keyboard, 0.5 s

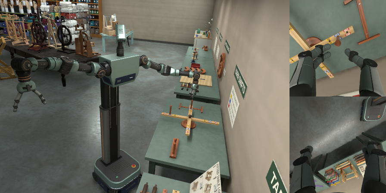R -609 574 1014, 0 100 0, 71 0 71, 126, tips 0 -75 146, 12 74 147, -12 74 147. L 568 925 1991, 0 100 -1, 71 0 71, 35, tips 0 27 145, 12 -25 146, -12 -25 146. Base. Camera 1170, 2 43 90, 100 -5 0

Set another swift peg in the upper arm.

R> a2 f1 s1 L> a2 r1 s1 B 6 8 -1.9
